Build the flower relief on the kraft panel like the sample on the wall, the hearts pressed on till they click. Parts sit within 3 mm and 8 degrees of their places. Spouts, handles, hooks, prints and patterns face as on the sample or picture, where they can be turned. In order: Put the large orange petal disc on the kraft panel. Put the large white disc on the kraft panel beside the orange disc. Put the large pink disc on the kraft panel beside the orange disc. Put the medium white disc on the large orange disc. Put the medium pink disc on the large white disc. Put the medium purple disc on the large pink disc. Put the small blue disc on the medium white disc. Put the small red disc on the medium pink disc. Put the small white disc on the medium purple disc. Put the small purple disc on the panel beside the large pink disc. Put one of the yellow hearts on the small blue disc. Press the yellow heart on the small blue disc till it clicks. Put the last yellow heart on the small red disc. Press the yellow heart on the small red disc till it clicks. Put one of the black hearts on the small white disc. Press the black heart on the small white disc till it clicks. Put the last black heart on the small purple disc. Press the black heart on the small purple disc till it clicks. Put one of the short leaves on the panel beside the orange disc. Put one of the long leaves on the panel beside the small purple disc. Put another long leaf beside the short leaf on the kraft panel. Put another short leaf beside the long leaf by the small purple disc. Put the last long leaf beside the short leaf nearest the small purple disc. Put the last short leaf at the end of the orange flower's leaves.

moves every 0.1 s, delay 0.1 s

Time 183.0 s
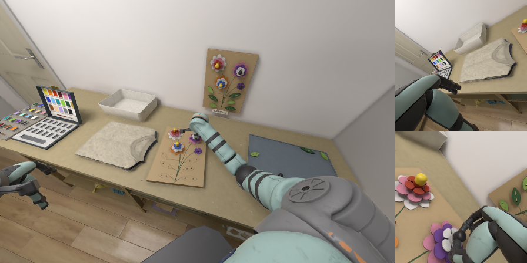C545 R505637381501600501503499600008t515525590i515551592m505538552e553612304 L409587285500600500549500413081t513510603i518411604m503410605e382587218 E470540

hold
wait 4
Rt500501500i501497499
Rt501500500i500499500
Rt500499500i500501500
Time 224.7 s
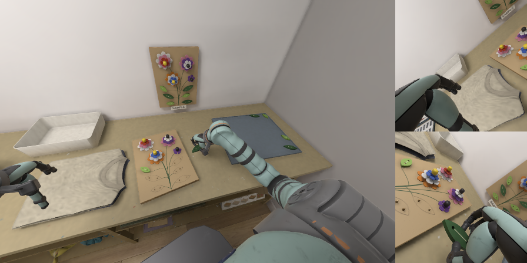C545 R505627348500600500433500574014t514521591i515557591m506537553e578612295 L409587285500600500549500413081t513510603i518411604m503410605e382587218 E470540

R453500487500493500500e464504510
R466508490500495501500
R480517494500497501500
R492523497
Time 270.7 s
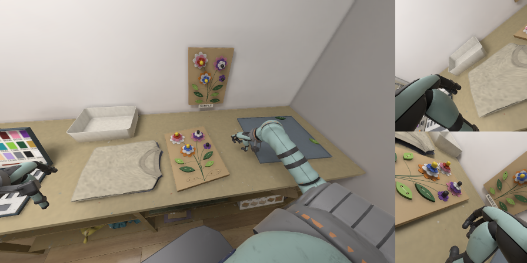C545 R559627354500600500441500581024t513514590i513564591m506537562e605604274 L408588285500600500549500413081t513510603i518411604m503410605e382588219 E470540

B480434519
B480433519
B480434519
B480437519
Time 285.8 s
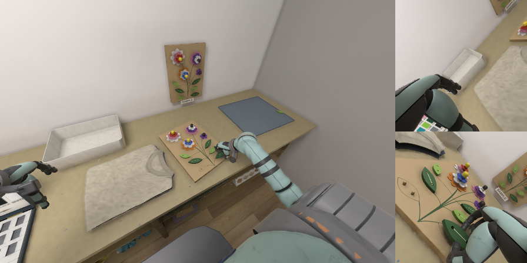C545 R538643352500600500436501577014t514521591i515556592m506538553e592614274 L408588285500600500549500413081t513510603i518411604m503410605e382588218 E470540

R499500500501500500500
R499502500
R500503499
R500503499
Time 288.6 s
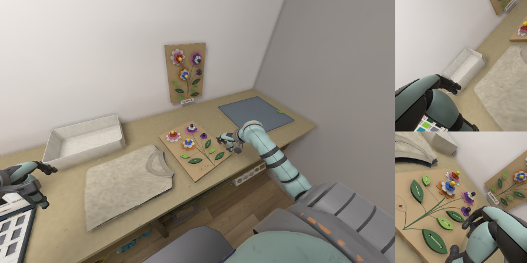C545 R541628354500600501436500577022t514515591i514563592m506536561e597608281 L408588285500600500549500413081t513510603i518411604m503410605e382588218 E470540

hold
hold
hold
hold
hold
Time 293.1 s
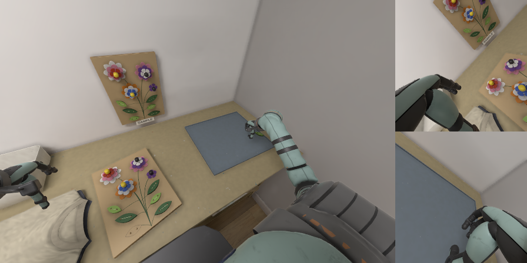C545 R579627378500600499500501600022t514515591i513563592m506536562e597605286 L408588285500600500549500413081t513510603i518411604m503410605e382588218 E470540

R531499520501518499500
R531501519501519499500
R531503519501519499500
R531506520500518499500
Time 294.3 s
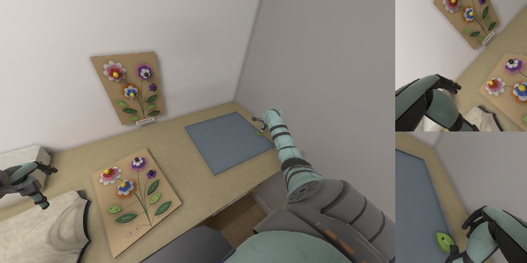C545 R609639397500600500558500582022t514515591i513563592m506536562e590598303 L408588285500600500549500413081t513510603i518411604m503410605e382588218 E470540

R499498499
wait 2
R498505497500498500500
R497513495500497500500
R498515496500498500500
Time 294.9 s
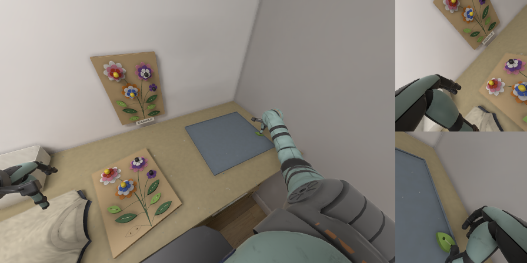C545 R609641397501600500556500583022t514515591i513563592m506536562e590599303 L408588285500600500549500413081t513510603i518411604m503410605e382588218 E470540

R499513498
R500510498
R499506498500499500500
R498502496
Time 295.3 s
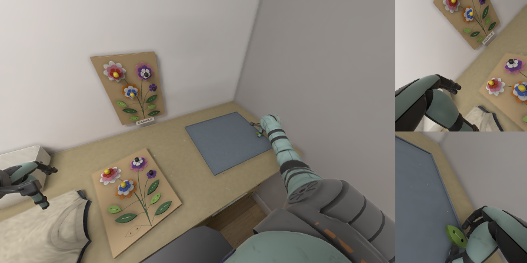C545 R609647396500600500555500583022t514515591i513563592m506536562e589600302 L408588285500600500549500413081t513510603i518411604m503410605e382588218 E470540

R497500495
R497500494
R497501494
hold
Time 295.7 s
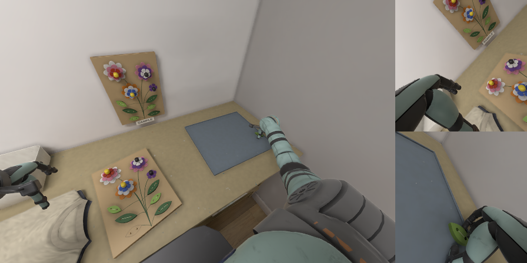C545 R608649395501600500554500584022t514515591i513563592m506536562e589601301 L408588285500600500549500413081t513510603i518411604m503410605e382588218 E470540

hold
Rt500503500i500497500
Rt500505500i500495500
hold
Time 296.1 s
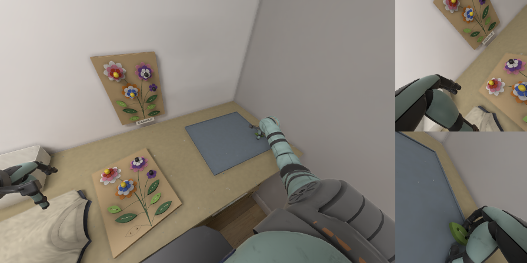C545 R607649394501600500554500584021t514516591i513563592m506536562e589602300 L408588285500600500549500413081t513510603i518411604m503410605e382588218 E470540

Ri500495500
Rt500502499i500495500
Ri501495500
Ri500499500
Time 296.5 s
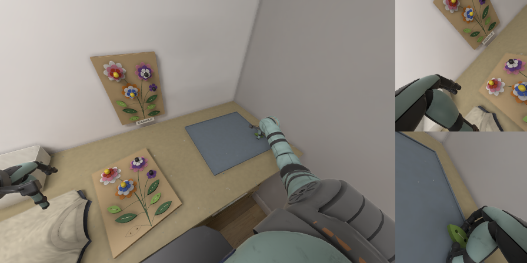C545 R607649394500600500554500584014t514520591i514557592m506536562e589602300 L408588285500600500549500413081t513510603i518411604m503410605e382588218 E470540

Ri500498499
Rt501503499i501496498m500500497
hold
Rt501504499i501495499
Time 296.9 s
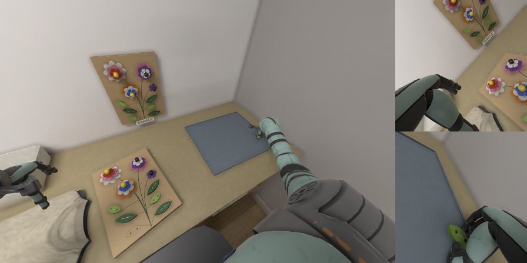C545 R607650394500600500554500584012t514521590i515555591m506536561e589602300 L408588285500600500549500413081t513510603i518411604m503410605e382588218 E470540

R500497499t500504499m500500497
R500495499
R500491499m500500497
R500485498
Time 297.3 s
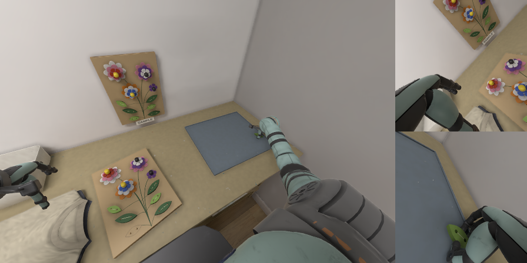C545 R607649394500600500554500584011t515522591i515555592m506537557e589602300 L408588285500600500549500413081t513510603i518411604m503410605e382588218 E470540

R500473498i501494498m500500497
R499462499
R496457497
R493460494m500501499
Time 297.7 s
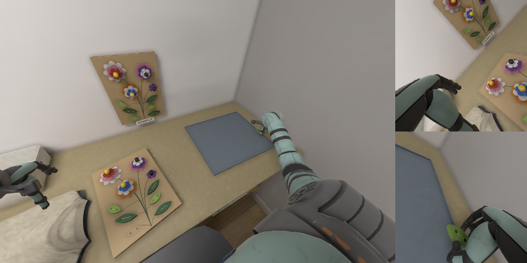C545 R607638394500600500554500584011t515522591i515555592m506537554e591600300 L408588285500600500549500413081t513510603i518411604m503410605e382588218 E470540

R489474491
R487488489
R492496493
R497498497
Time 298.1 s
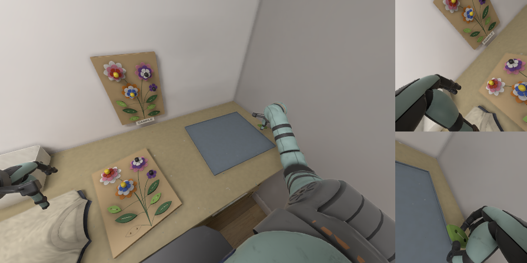C545 R603627391501600500554500584012t515522591i515555592m506537553e591601299 L408588285500600500549500413081t513510603i518411604m503410605e382588218 E470540

hold
hold
hold
B499504500
B498511500
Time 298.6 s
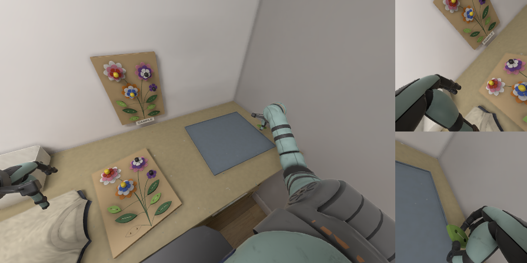C545 R602627390500600500554500584012t515522591i515555592m506537553e591602298 L408588285500600500549500413081t513510603i518411604m503410605e382588218 E470540

B496520499
B495528499
B493535499
B492542499
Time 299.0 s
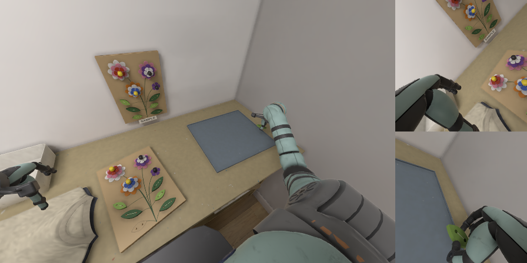C545 R601628390500600500554500584012t515522591i515555592m506537553e590602297 L408587284500600500549500413081t513510603i518411604m503410605e381588216 E470540

B491548499
B490553499
B489558498
B488562498
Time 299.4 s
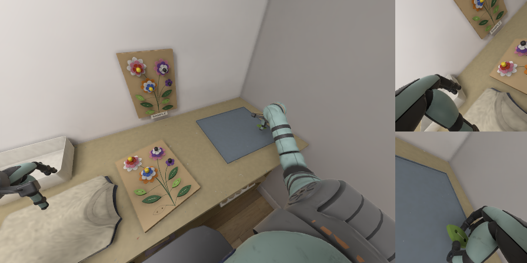C545 R602627390500600500554500584012t515522591i515555592m506537553e591602298 L408588285500600500549500413081t513510603i518411604m503410605e382588217 E470540

B488565498
B487567498
B487567498
B487567498
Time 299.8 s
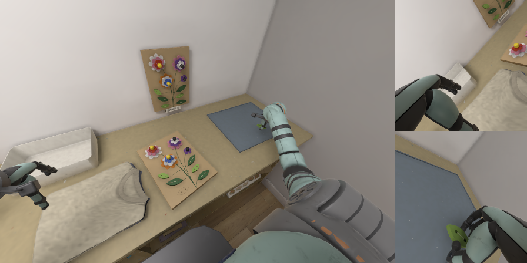C545 R602627390500600500554500584012t515522591i515555592m506537553e591602298 L408588285500600500549500413081t513510603i518411604m503410605e382588218 E470540

B488566499
B488565499
B488561498
B489557498
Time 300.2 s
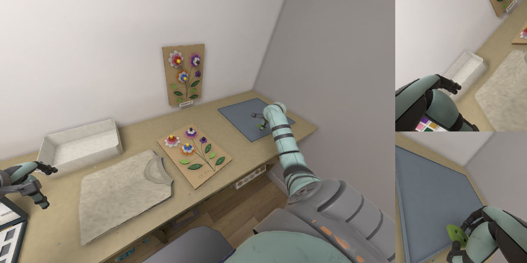C545 R602627390500600500554500584012t515522591i515555592m506537553e591602299 L408588285500600500549500413081t513510603i518411604m503410605e382588218 E470540

B490552499
B491546499
B493540499
B494533499
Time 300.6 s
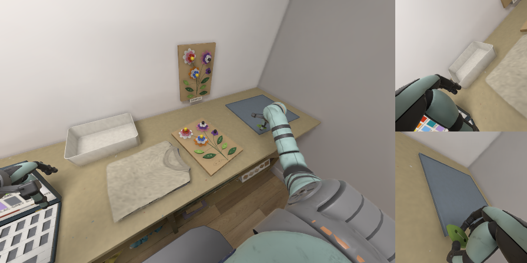C545 R602627391501600500554500584012t515522591i515555592m506537553e592602299 L409588285500600500549500413081t513510603i518411604m503410605e383588219 E470540

B495525499
B497518499
B498510500
hold
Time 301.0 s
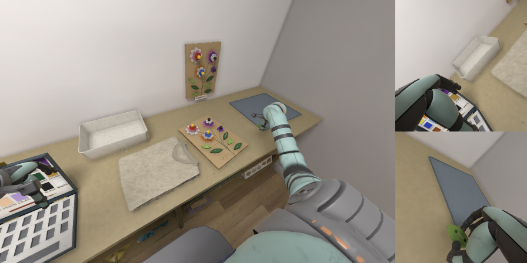C545 R602627391501600500554500584012t515522591i515555592m506537553e592602299 L409588285501600500549500413081t513510603i518411604m503410605e383588219 E470540

hold
hold
hold
hold
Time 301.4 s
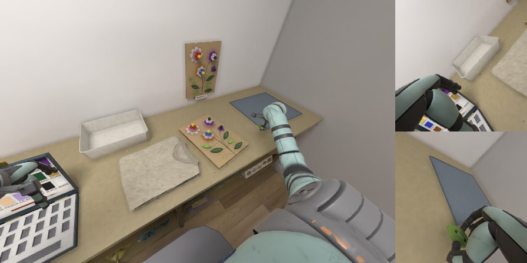C545 R602627390500600500554500584012t515522591i515555592m506537553e591602298 L408588285500600500549500413081t513510603i518411604m503410605e382588218 E470540

hold
hold
hold
hold
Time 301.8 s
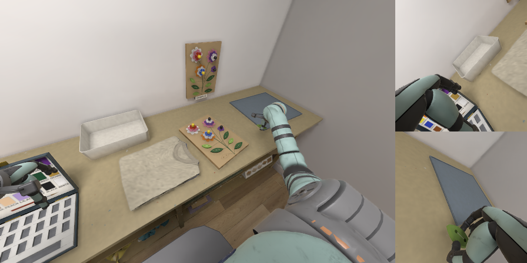C545 R602627390501600500554500584012t515522591i515555592m506537553e591602299 L408588285500600500549500413081t513510603i518411604m503410605e382588218 E470540

R494498495500497500500
R487498490500493500500
R481498485500488500500
R475497481500485500500
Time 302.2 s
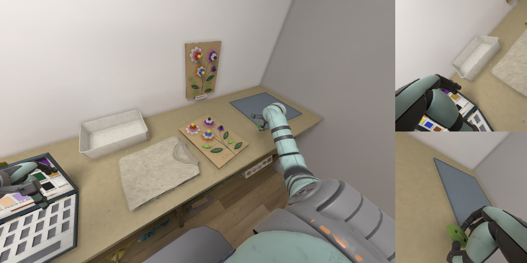C545 R599627388501600500550500587012t515522591i515555592m506537553e591603296 L408588285500600500549500413081t513510603i518411604m503410605e382588218 E470540

R472498479500483501500
R471499478500482501500
R470499478500482500500
R470499478500482500500
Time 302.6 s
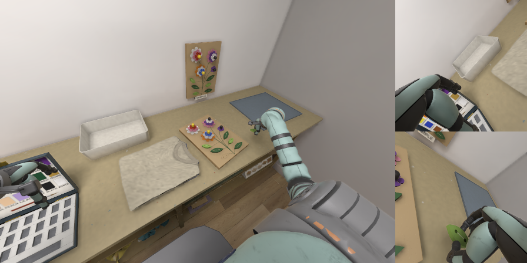C545 R587627380501600500527499596012t515522591i515555592m506537553e593607288 L408588285500600500549500413081t513510603i518411604m503410605e382588218 E470540

R470498478500482501500
R470498479499482501500
R470498479499482501500
R470499478500482500500
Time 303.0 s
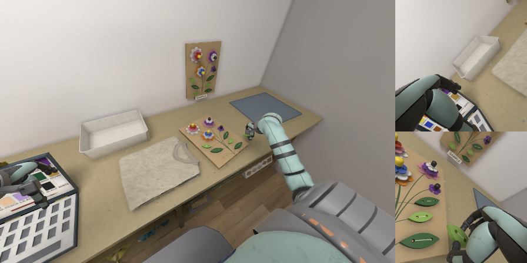C545 R574627371501600501500499600012t515522591i515555592m506537553e595609282 L408588285500600500549500413081t513510603i518411604m503410605e382588218 E470540

R470499478500481500500
R470499478499481501500
R470498478499482501500
R471498479500482501500
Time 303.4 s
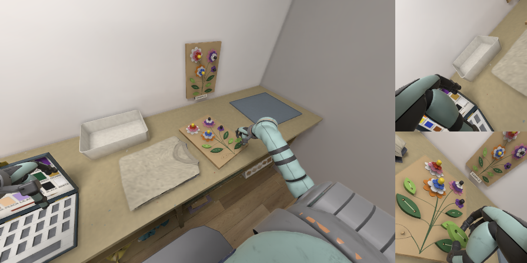C545 R561627362501600500472500596012t515522591i515555592m506537553e597609278 L408588285500600500549500413081t513510603i518411604m503410605e382588218 E470540

R471499480500482501500e498502497
R473501481500484500500t500503499i501494496m500500499e496504498
R481509486500488500500
R488519491499493501500
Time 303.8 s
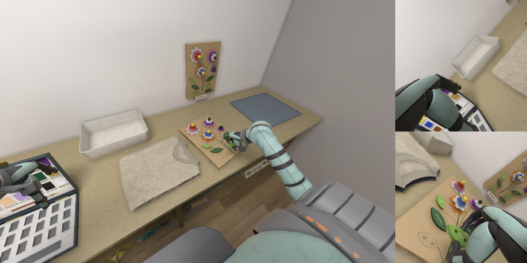C545 R548628354501600501448500586012t515522591i515555592m506537553e597610276 L408588285500600500549500413081t513510603i518411604m503410605e382588218 E470540

R495524495499497501500
R499525498500499500500
R500522499
R501517499
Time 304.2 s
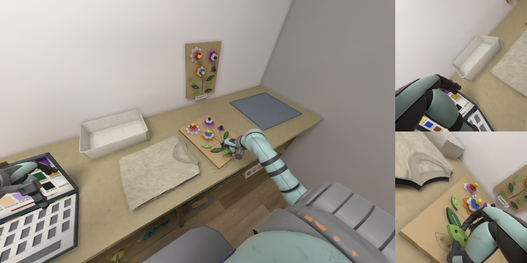C545 R545638352500600500443500582012t515522591i515555591m506537552e594613272 L408588285500600500549500413081t513510603i518411604m503410605e382588218 E470540

R501509499
R500502499
hold
hold
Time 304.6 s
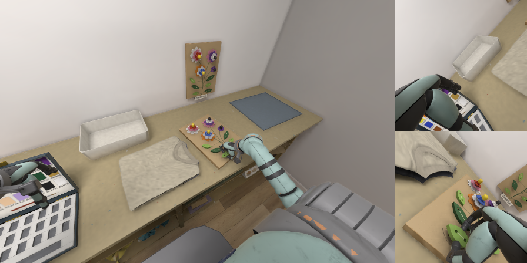C545 R545643351500600500443500582012t515522591i515555591m506537552e593615270 L408588285500600500549500413081t513510603i518411604m503410605e382588218 E470540

R500501499e496503499
R500503499500499500500
R500503499
R500503499
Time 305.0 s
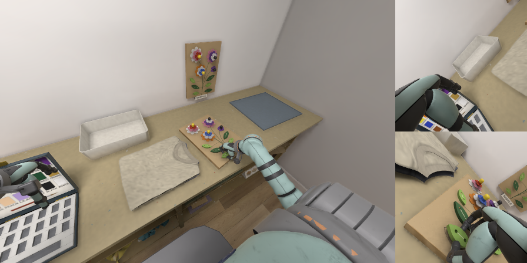C545 R545645351500600500442500581012t515522591i515555591m506537552e592615270 L408588285500600500549500413081t513510603i518411604m503410605e382588218 E470540

R500503499
R500502499
R500501499
hold
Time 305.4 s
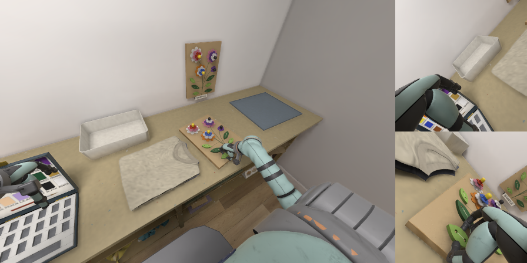C545 R545646351500600500442500581012t515522591i515555591m506537552e591616269 L408588285500600500549500413081t513510603i518411604m503410605e382588218 E470540

hold
Rt499502499i500496498
Rt500501500i500498500
Rt500499500i500501500
Rt500498500
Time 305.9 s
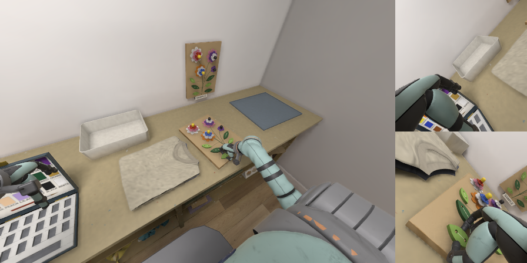C545 R545646351500600500442500581012t515522591i515555591m506537552e591616269 L408588285500600500549500413081t513510603i518411604m503410605e382588218 E470540

Rt500498500i500502500
Rt500497500i500502500
Rt500496500i500504500
Rt500496500
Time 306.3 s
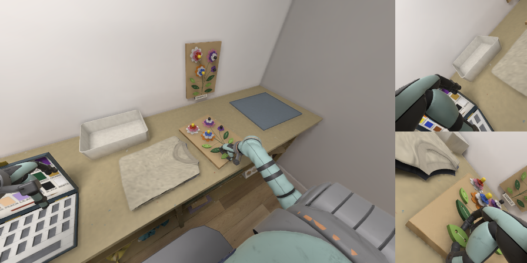C545 R545646351500600500442500581015t514519591i515557591m506537552e591616269 L408588285500600500549500413081t513510603i518411604m503410605e382588218 E470540

Ri500504500
hold
R500497500t500501500
R500489500
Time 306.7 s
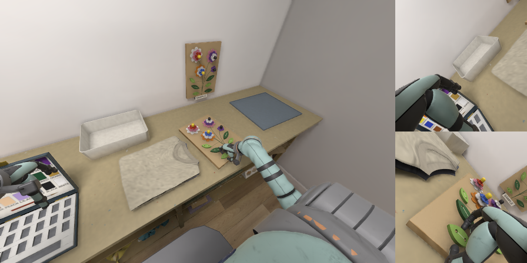C545 R545646351500600500442500581020t514516591i515559591m506537552e591616269 L408588285500600500549500413081t513510603i518411604m503410605e382588218 E470540

R500479500i499502500
R501467500i499500500m500499504
R504458502t499497500i499503500m500499505e511487517
R515462511t498492501i499508501m500500506e512485519
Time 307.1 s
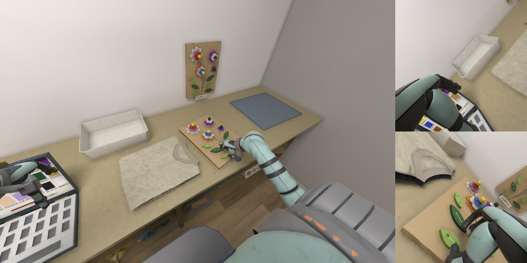C545 R545638352500600500442500581020t514517591i514562591m506537553e594613272 L408588285500600500549500413081t513510603i518411604m503410605e382588218 E470540

R527473521t499492501i499508501m500500505
R535482528i499506501m499500505
R539489531
R539492531e503488516
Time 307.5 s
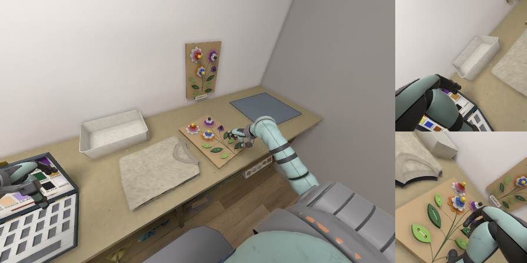C545 R555626360500600500442500581032t513509592i513570592m505536560e600606280 L408588285500600500549500413081t513510603i518411604m503410605e382588218 E470540

R539492531e500490518
R539492531e500487520
R539492530e499486522
R537492529
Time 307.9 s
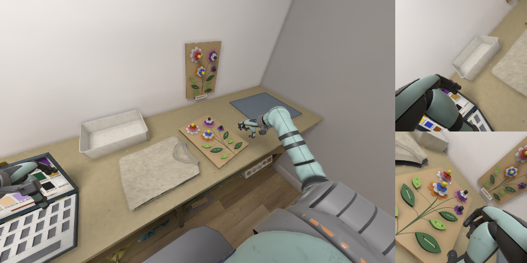C545 R573623374499600500442500581033t513508592i513571592m505536562e601600289 L408588285500600500549500413081t513510603i518411604m503410605e382588218 E470540

R533493527
R525494520
R517496512
R508497505
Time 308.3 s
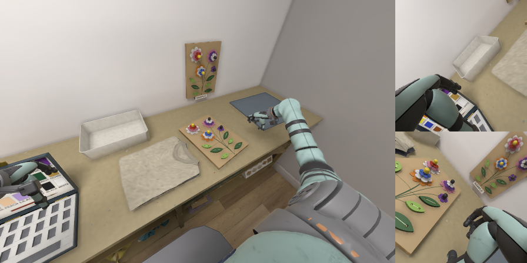C545 R587620386499600500442500581033t513508592i513571592m505536562e600593298 L408588285500600500549500413081t513510603i518411604m503410605e382588218 E470540

hold
hold
hold
R500499499
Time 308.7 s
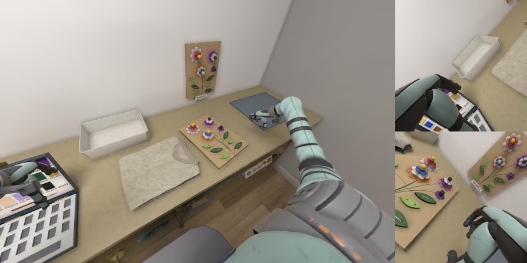C545 R590620388500600500442500581033t513508592i513571592m505536562e600592300 L408588285500600500549500413081t513510603i518411604m503410605e382588218 E470540

hold
hold
hold
hold
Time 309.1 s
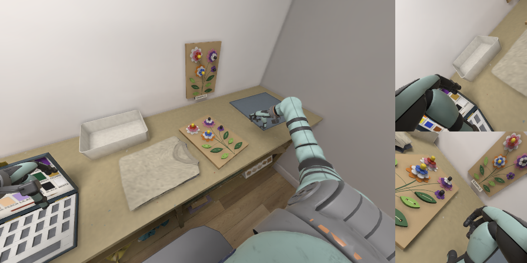C545 R590620388500600500442500581033t513508592i513571592m505536562e600592299 L408588285500600500549500413081t513510603i518411604m503410605e382588218 E470540

hold
hold
hold
hold
